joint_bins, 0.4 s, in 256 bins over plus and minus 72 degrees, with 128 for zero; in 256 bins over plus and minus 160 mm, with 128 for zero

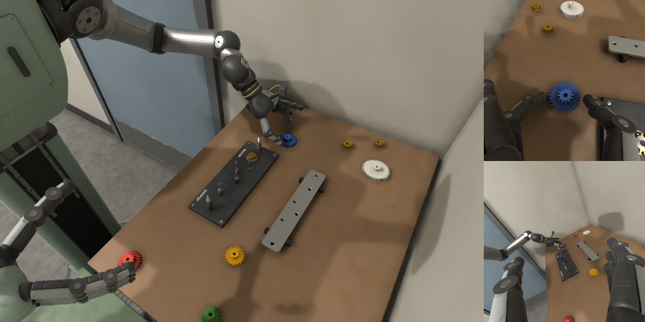R joints 26 40 -1 121 -69 19 173, 491 -88 1166, 20 97 -16, 91 -24 -33, 126, tips 0 -75 145, 23 74 147, 0 74 147, -23 74 147. L joints -25 48 28 117 -54 -37 167, 489 485 880, 66 6 -75, 10 -100 1, 59, tips 0 39 145, 23 -103 129, 0 -37 147, -23 -103 129. Torso joints 748. Base. Camera 783 -139 1527, -39 53 -75, 83 55 -5

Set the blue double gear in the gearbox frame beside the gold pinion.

128 128 128 128 128 128 128 255 128 128 128 128 128 128 128 128 128 128 128 128 128 127 126 126 131 128 124 118 128 128 128 128 128 128 128 128 128 128 128 128 128 128 128 128
